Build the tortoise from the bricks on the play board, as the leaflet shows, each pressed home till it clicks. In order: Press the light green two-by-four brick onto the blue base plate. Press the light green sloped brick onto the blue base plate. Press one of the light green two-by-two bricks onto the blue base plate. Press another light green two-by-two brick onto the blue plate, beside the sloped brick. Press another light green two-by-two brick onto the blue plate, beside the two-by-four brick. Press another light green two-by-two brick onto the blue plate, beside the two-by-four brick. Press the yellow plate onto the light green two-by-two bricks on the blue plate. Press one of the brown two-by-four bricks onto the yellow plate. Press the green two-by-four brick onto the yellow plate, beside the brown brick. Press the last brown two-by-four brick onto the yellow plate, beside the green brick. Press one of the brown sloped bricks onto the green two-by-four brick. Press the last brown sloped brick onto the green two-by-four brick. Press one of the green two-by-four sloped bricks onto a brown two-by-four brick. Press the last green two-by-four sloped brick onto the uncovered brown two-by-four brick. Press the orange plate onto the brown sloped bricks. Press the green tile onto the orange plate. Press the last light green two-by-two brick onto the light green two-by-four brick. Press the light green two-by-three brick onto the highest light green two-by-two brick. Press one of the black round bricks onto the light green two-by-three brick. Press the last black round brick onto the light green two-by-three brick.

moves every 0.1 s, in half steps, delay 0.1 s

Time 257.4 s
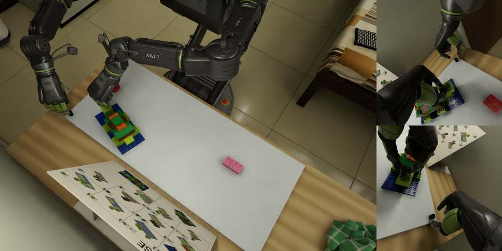C562 R396704374500600500528500404019t515523624i515570626m506544574r490540566l478539560e398654471 L432696375499600500577500564005t518468624i517442625m507455563r490458556l478458551e527635372

hold
hold
hold
L501502497
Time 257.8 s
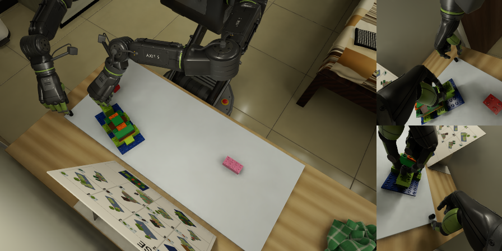C562 R396705374500600500528500404019t515523624i515570626m506544574r490540566l478539560e398654471 L432696376500600500577500563004t517467624i516442626m507455563r490458556l478458551e527636372

L498502496
hold
L503498501t500488497i502512496
L506498504t500487496i502514495
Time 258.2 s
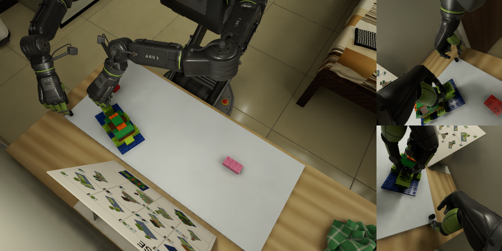C562 R396705374500600500528500404019t515523624i515570626m506544574r490540566l478539560e398654471 L432696375500600500577500563004t517467624i516442625m507455563r490458556l478458551e526636373

L510500507t500488497i502512496
Lt500493498i501508497
Lt500494498i501508498m500501501l501501501
L503500501t500492497i501509497
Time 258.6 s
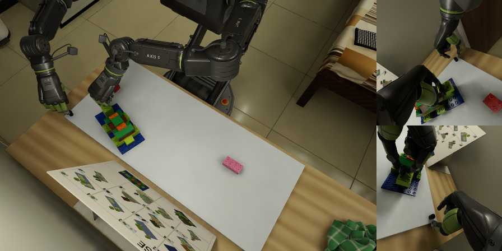C562 R396705374500600500528500404019t515523624i515570626m506544574r490540566l478539560e398654471 L433696376500600500577500563004t516467624i516442626m507455563r490458556l478458551e527636372

L499500498t500493498i501508498
Lt500492498i501509497
Lt501490497i502510496m500499500
Lt501488496i502511496m500499499l500500499
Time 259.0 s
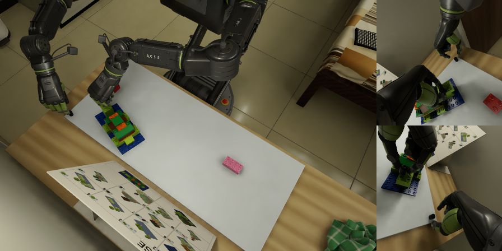C562 R396704374500600500528500404019t515523624i515570626m506544574r490540566l478539560e398654471 L432696375500600500577500563005t516468624i516443626m507456563r490457556l478459552e527636372

Lt501486496i502512496
Lt501485495i502513495
hold
Lt501485496
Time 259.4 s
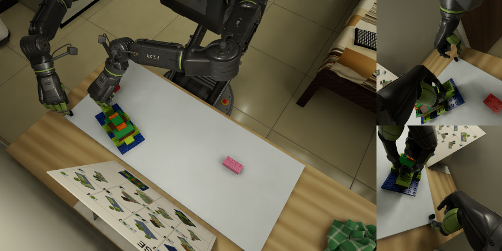C562 R396705374500600500528500404019t515523624i515570626m506544574r490540566l478539560e398654471 L432696375500600500577500563005t516468624i516443625m507455563r490458556l478459551e527636372

L499498498t501488497i502511496
L497500497t501487496i502513496r499499500
L497500499i502511496
Lt500489497i501510497
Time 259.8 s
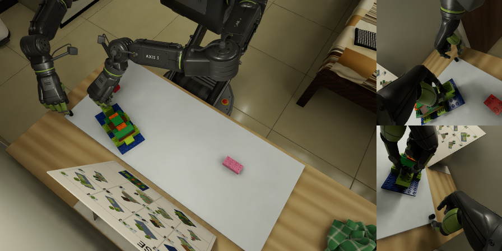C562 R396705374500600500528500404019t515523624i515570626m506544574r490540566l478539560e398654471 L432696375500600500577500563005t516468624i516443625m507455563r490457556l478459551e526636372

L506500504t500488497i502512496
L510500507t501487496i502513495
Lt501486496i502515495
Lt501489497i502513496
